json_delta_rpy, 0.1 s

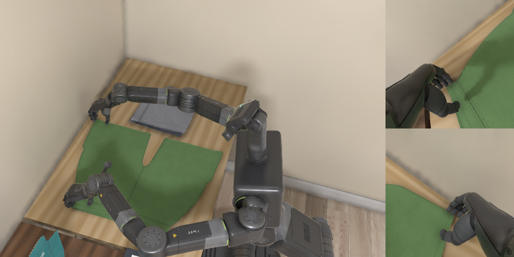R 750 -338 34, 0 0 -100, 99 -15 0, 45, tips 15 17 124, 21 77 126, 4 77 125, -12 78 122, -28 80 109. L 700 105 35, 0 0 -100, -99 15 0, 46, tips 15 -16 124, 21 -77 125, 4 -77 125, -12 -78 122, -27 -80 109. Base. Camera 277 925 1424, 2 -68 -73, -99 -12 9

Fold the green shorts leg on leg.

{"right": {"position": {"x": -0.5, "y": 0.1, "z": -2.7}}, "left": {"position": {"x": -0.1, "y": 0.3, "z": -2.1}}}
